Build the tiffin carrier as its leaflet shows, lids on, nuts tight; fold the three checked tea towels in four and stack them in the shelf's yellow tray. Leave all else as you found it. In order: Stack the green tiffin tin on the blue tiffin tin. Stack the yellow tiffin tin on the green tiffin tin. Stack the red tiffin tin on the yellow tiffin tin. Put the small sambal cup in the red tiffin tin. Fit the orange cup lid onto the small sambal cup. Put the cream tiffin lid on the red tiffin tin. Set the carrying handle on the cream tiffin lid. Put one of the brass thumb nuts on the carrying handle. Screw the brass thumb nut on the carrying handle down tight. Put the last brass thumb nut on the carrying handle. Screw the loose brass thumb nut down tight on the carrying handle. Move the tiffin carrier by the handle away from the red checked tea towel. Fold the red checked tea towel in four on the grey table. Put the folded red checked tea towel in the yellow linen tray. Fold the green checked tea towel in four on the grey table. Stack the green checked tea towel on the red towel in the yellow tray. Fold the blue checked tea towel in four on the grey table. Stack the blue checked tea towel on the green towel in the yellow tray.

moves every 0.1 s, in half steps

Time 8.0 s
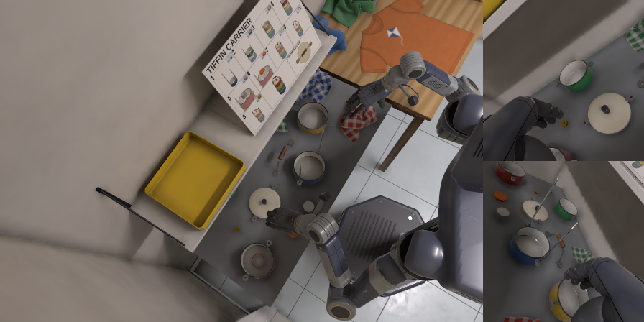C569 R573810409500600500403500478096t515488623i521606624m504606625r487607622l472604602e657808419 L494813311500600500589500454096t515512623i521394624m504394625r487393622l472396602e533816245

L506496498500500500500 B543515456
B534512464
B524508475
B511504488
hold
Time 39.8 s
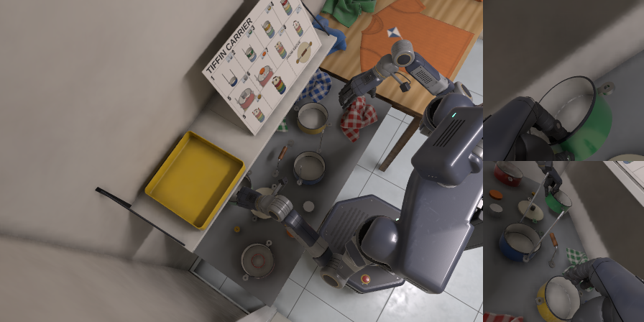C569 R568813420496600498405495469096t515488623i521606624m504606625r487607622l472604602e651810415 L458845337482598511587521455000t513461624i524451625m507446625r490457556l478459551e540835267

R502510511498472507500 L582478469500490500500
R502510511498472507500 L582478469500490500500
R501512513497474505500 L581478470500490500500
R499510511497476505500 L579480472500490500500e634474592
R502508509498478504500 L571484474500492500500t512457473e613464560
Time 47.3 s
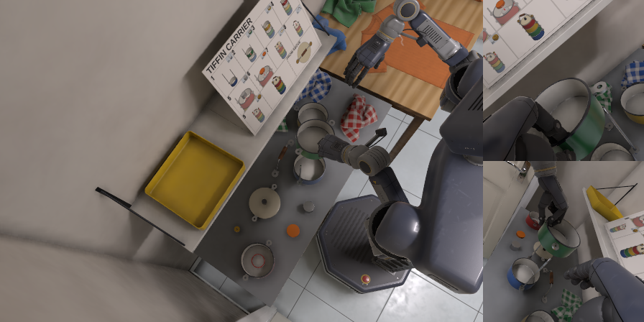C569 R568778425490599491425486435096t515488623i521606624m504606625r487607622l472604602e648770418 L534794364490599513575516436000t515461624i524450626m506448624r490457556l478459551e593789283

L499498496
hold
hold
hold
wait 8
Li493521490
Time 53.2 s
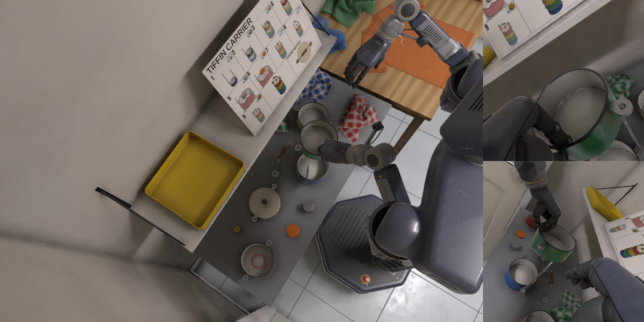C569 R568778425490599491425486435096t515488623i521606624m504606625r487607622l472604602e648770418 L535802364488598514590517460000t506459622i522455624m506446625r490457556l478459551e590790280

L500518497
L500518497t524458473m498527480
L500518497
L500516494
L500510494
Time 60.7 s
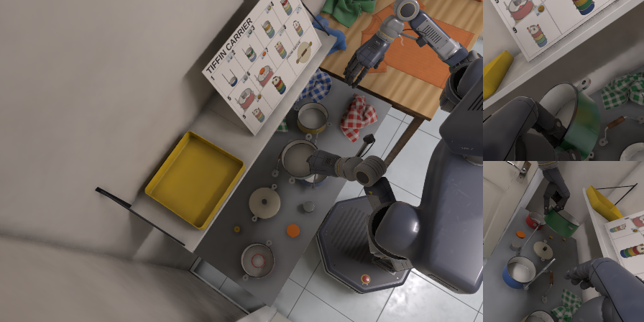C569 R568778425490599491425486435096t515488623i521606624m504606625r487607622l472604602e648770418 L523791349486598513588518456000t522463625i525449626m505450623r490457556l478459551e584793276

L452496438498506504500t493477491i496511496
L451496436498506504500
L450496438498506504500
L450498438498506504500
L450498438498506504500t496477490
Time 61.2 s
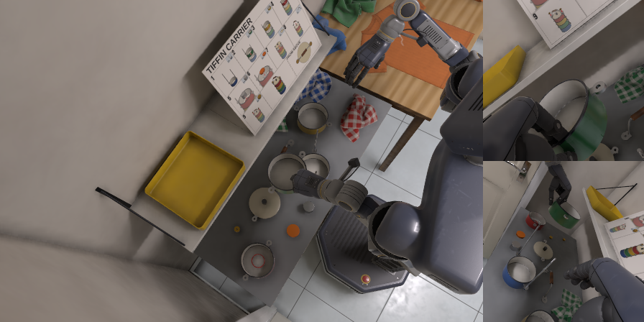C569 R568778425490599491425486435096t515488623i521606624m504606625r487607622l472604602e648770418 L509790333484598512584520450000t516463625i525450626m505447625r490457556l478459551e589791275

L451504439500506503500e497504530
L451514445500504503500i496509497m500509496e493506531
L456532457498504504500e502500523
L460550471e511494515
L471562489501502501500t505479492i498506498m500510495e516490509
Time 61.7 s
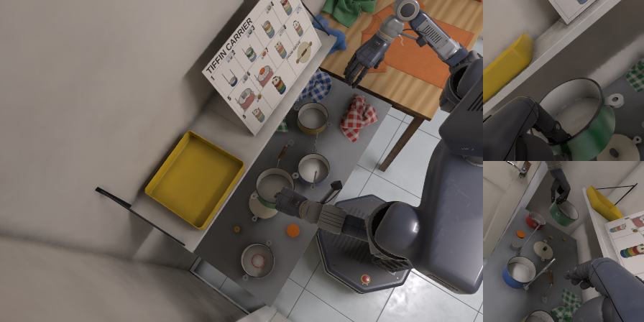C569 R568778425490599491425486435096t515488623i521606624m504606625r487607622l472604602e648770418 L496798321483598511582521446000t509462624i523452625m505446626r490457556l478459551e589791282

L479570500e520490504
L483572505t507479492m500511494e517490501
L484572506e510494499
L485572508e503498500
L484572509t507479492i498507497e497502500
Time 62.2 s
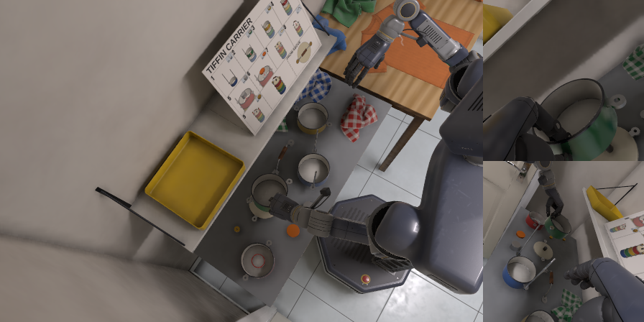C569 R568778425490599491425486435096t515488623i521606624m504606625r487607622l472604602e648770418 L491816322483598512581521445000t510461624i523451625m507446626r490457556l478459551e592790282

L483572508e492502500
L483572508t508479492m498512493
L480570510
L475564514
L465556521t508479492
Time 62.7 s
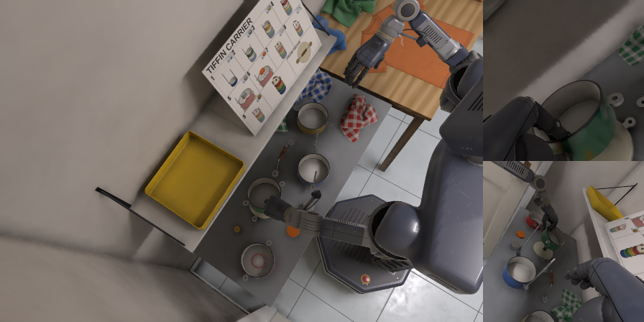C569 R568778425490599491425486435096t515488623i521606624m504606625r487607622l472604602e648770418 L484838326483598512581521446000t511461624i523451625m508446626r490457556l478459551e587792281

L456548529
L449534535t509479491
L444522539
L441512542
L441506545t509479492m497513492
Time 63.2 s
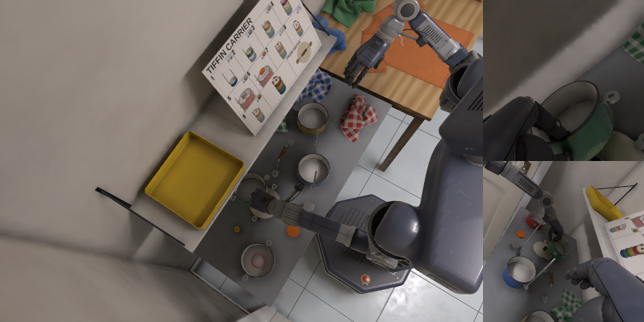C569 R568778425490599491425486435096t515488623i521606624m504606625r487607622l472604602e648770418 L470847337483598512581521446000t512461624i523450626m508446625r490457556l478459551e568797280

L441504545
L441504542
L444508539i498510496m502508495
L454514536i497512495m503505497
L471522521
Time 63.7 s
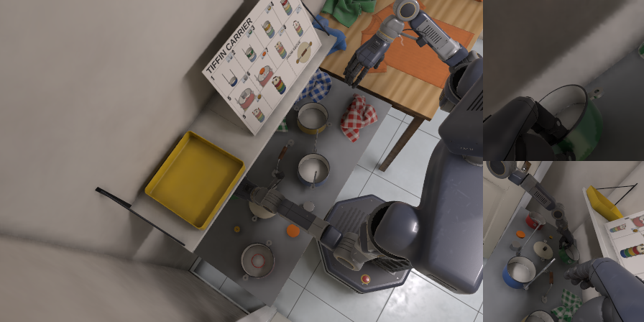C569 R568778425490599491425486435096t515488623i521606624m504606625r487607622l472604602e648770418 L455850348483598512581521446000t514462624i524448626m504448624r490457556l478459551e545797279

L488528508m501509495
L500528500
L503522497i498511496m499511494
L502512496
hold
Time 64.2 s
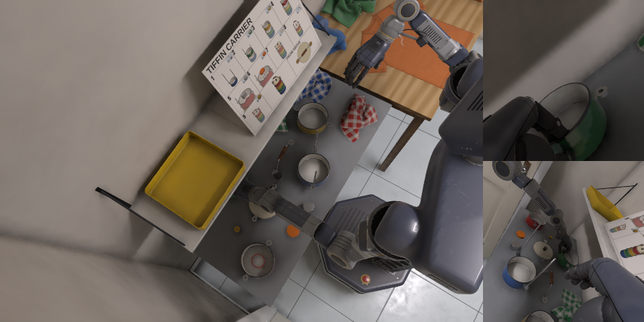C569 R568778425490599491425486435096t515488623i521606624m504606625r487607622l472604602e648770418 L453857350483598512581521446000t515461624i525448626m505447625r490457556l478459551e542796280

hold
Li496511496m501509495
L501498499
L501502499503500500500
L501506499506500500500
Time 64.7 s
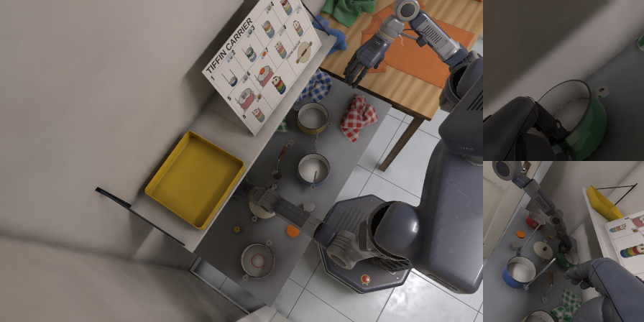C569 R568778425490599491425486435096t515488623i521606624m504606625r487607622l472604602e648770418 L453858350483598512581521446000t515462624i525449626m506447625r490457556l478459551e541796280

L500508497507500502500t506478491m499510494
L500508497507500502500
L503510497507500502500
L501508499507500502500
L501508499506500500500
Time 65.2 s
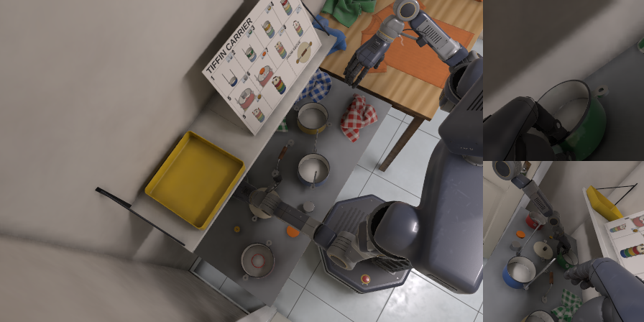C569 R568778425490599491425486435096t515488623i521606624m504606625r487607622l472604602e648770418 L453861350482597518581525447000t515462624i524449626m506447624r490457556l478459551e541796280

L500506497506500500500
L500502497
hold
hold
L501502499t503489496i498505498m499505497
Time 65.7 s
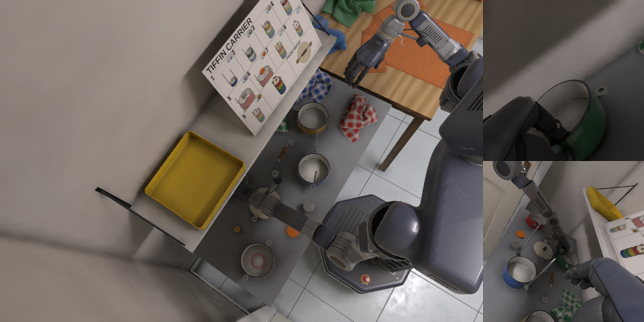C569 R568778425490599491425486435096t515488623i521606624m504606625r487607622l472604602e648770418 L453862350482596520581526448000t515462624i524449626m506447624r490457556l478459551e541796279

Lt500501500i500499500m500501500
Lt500501500i500498500m500498500
Lt501502500i501494501m500497500
Lt501502500i501492502m500496500
Lt501506499i500487499m500492500r500501502l500501501
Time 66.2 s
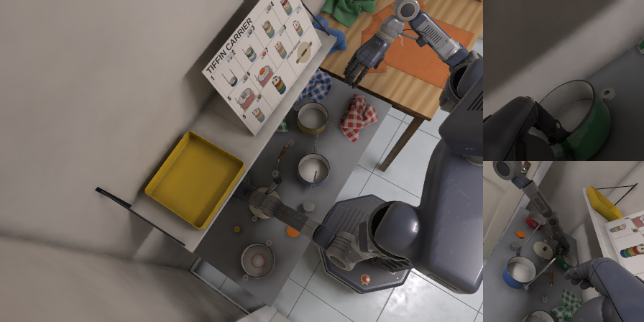C569 R568778425490599491425486435096t515488623i521606624m504606625r487607622l472604602e648770418 L453862350482596520581526448005t514466625i524447626m506444624r490457556l478459551e541796279

Lt501514499i500479498m500486501r500503503l501503503
Lt500510500i499485499m500489501r500502506l501502505
Lt500505500i500492499r500501504l500501503
Lm500498500r500500503l500500502
Li500502500r500500502l500499503
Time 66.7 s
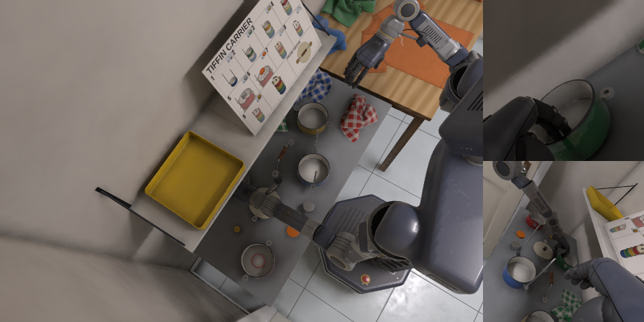C569 R568778425490599491425486435096t515488623i521606624m504606625r487607622l472604602e648770418 L453862350482596520581526448031t515476624i524429625m506432625r490460561l478461555e541796279

Lr500500502
Lr500500502l501500503
Lr500500502l500500502
Lr500500502
L500492497r500500502l500500501
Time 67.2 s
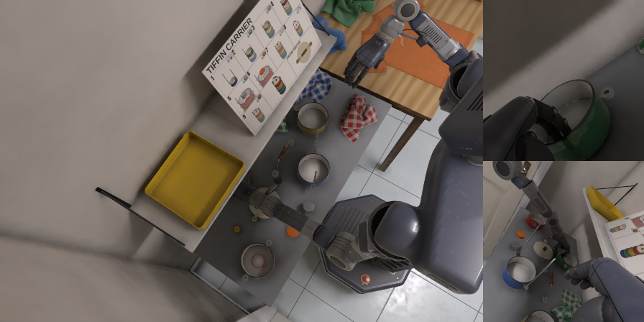C569 R568778425490599491425486435096t515488623i521606624m504606625r487607622l472604602e648770418 L453862350482596520581526448030t515476624i524431626m506431625r490460565l478461559e541796279

L500480497
L500468497
L501458499
L501456499
L500464497
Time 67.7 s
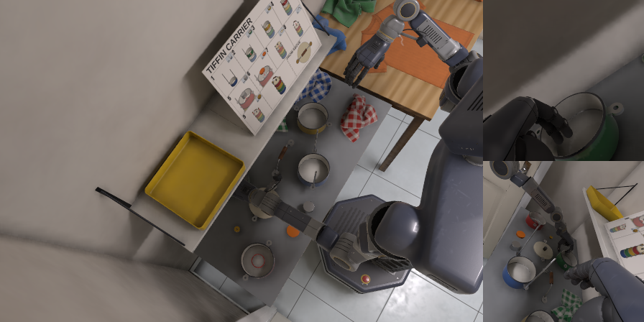C569 R568778425490599491425486435096t515488623i521606624m504606625r487607622l472604602e648770418 L453853350482596520581526448030t515476624i524431626m506431625r490460566l478461560e543797279

L500476497
hold
hold
hold
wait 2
L503498500
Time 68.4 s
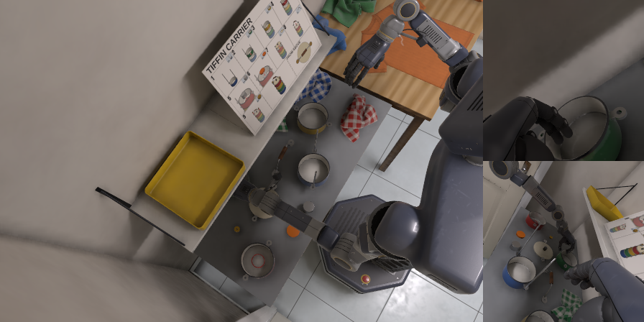C569 R568778425490599491425486435096t515488623i521606624m504606625r487607622l472604602e648770418 L453851350482596520581526448030t515476624i524431626m506431625r490460566l478461560e544797279

hold
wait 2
Lt500501500i500498500
Lt500509502i499489502m499509494
Lt500521502i496476502m499522477
Lt500531500i496469499m500523462
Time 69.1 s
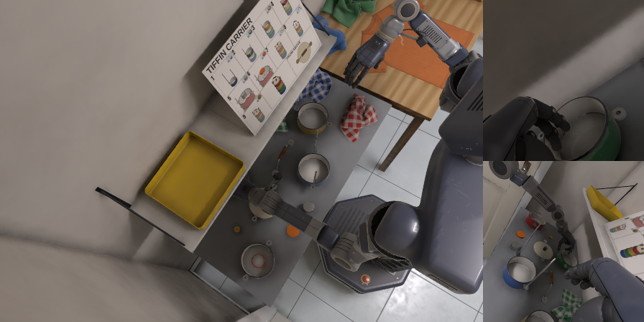C569 R568778425490599491425486435096t515488623i521606624m504606625r487607622l472604602e648770418 L453851350482596520581526448044t515489626i522413628m504448611r490460566l478461560e544797279

Lt500528497i493475496m501514462
Lm501503475
Li496495498m500502489
Lm500501494
Lm500501496
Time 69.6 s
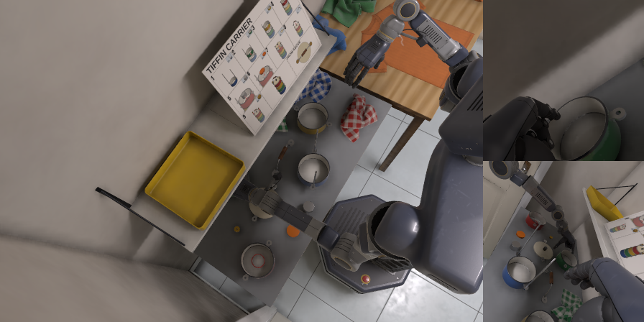C569 R568778425490599491425486435096t515488623i521606624m504606625r487607622l472604602e648770418 L453851350482596520581526448072t515512623i515394624m506457576r490460566l478461560e544797279

Lt500492502i499512502
Lt501489502
Lt500487501i500512501
Lt500489500i500511500
Lt500491500i501510500
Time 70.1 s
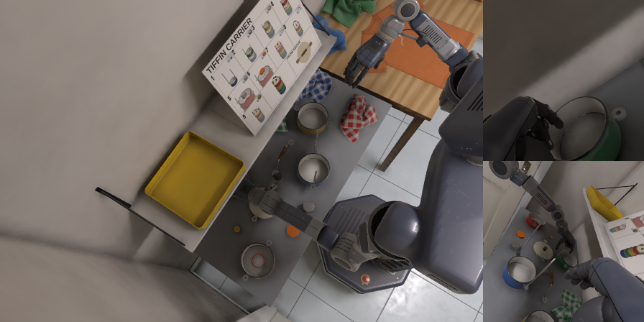C569 R568778425490599491425486435096t515488623i521606624m504606625r487607622l472604602e648770418 L453851350482596520581526448048t515497625i515412626m506457575r490460566l478461560e544797279

Lt500490500i500510500
Lt500490500i500504500
Li500504500
Lt500498500
Lt500502500i500501500
Lt500496499i500506499m500500499r500500499l501500499
